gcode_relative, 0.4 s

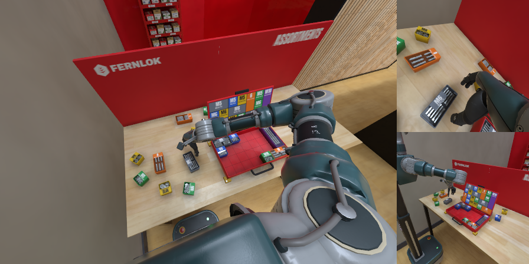R 431 -103 107, -19 0 -98, 94 29 -18, 74, tips 15 2 125, 24 91 126, 6 91 125, -10 41 66, -21 40 59. Base. Head -20 55. Camera 121 -29 712, 54 -19 -82, -34 -94 0

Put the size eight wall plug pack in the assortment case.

G91 G1 X14.6 Y75.5 Z-10.3 A1.1 B-1.7 C27.6 S74.1
